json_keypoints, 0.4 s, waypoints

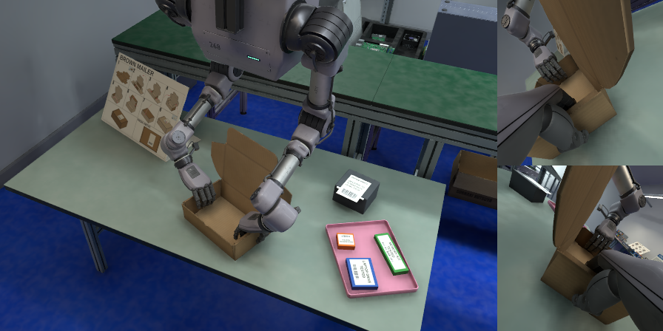R 121 -104 30, 4 17 -98, 20 96 17, 12, tips 14 37 124, 22 69 125, 5 60 126, -12 62 122, -34 73 109. L 165 132 28, 0 0 -100, 20 98 0, 11, tips 14 -35 123, 22 -60 125, 5 -61 125, -12 -63 121, -36 -85 110. Base. Camera 948 610 1112, -64 -41 -65, -56 83 1
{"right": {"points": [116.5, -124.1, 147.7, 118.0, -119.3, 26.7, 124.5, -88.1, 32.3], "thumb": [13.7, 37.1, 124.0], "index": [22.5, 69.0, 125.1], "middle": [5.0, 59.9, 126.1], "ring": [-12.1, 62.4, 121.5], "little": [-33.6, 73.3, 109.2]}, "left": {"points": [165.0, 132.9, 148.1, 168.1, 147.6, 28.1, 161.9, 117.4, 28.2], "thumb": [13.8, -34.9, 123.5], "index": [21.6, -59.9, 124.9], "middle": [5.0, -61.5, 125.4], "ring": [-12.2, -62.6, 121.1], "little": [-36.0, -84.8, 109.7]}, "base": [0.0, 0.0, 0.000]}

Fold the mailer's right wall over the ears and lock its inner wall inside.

{"right": {"points": [117.5, -121.5, 146.1, 120.3, -110.4, 26.3, 124.3, -91.1, 29.8], "thumb": [18.6, 73.3, 104.5], "index": [21.4, 53.6, 119.9], "middle": [5.0, 52.4, 122.8], "ring": [-12.1, 58.3, 120.5], "little": [-33.5, 71.1, 109.2]}, "left": {"points": [165.5, 134.1, 147.8, 167.5, 143.5, 27.7, 163.5, 123.9, 27.8], "thumb": [17.7, -66.9, 108.3], "index": [20.5, -41.4, 117.7], "middle": [5.0, -52.0, 121.2], "ring": [-12.2, -59.6, 120.1], "little": [-36.1, -84.3, 109.7]}, "base": [0.1, 0.1, 0.000]}
